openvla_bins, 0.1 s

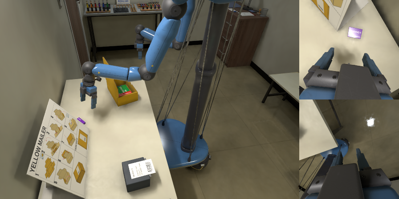R -78 -362 1658, -1 76 64, 0 -64 76, 44. L -371 20 1201, -17 86 48, -76 -43 48, 92. Base. Camera 929, 2 -76 -65

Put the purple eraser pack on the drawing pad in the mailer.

128 128 128 128 128 128 121 128 128 128 128 128 128 249 128 128 128
